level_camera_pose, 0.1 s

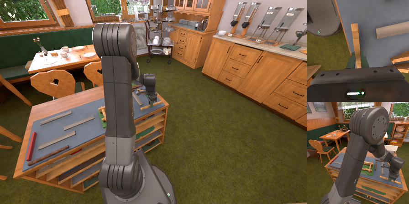R -19 592 574, 0 100 0, -42 0 91, 15. Base. Camera 1402, 0 70 72, 100 0 0
R495648394500600500458500591015 B500500500

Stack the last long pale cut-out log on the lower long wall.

R487640390500600500456500590009
